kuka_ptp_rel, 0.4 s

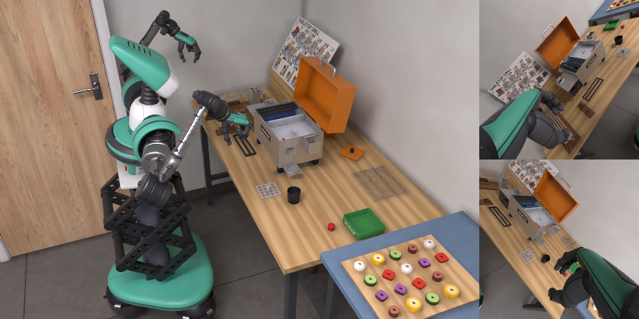R joints 99 106 -37 121 118 -95 7, 310 -366 399, 0 0 -100, 94 33 0, 36, tips 15 21 125, 24 72 125, 7 72 125, -10 40 66, -21 39 59. L joints 134 100 -67 121 113 -103 11, 307 367 401, 0 0 -100, -94 34 0, 35, tips 15 -22 124, 24 -72 126, 6 -72 125, -10 -41 66, -22 -39 60. Torso joints 205. Base. Camera -44 -1654 1265, 22 78 -58, 95 -30 -4

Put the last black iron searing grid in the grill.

R: PTP_REL {A1 -1.25, A2 -6.15, A3 4.74, A4 -1.83, A5 -1.99, A6 -3.89, A7 4.52}
R: GRIP(35.5)
L: PTP_REL {A1 -0.16, A2 -0.15, A3 -0.18, A4 -0.15, A5 -0.18, A6 0.16, A7 -0.08}
L: GRIP(35.4)
SET_base({forward 0.4, left 0.0, turn_left 0.00})
